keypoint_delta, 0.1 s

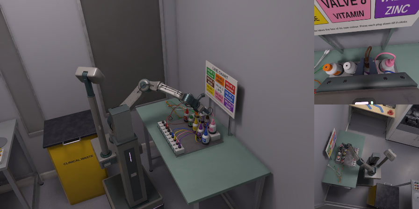R 287 1100 1613, 66 71 25, 34 1 -94, 12. Base. Camera 1295, -4 53 85, 100 9 0

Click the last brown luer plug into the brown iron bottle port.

R499502498503500489495500513 B500500500
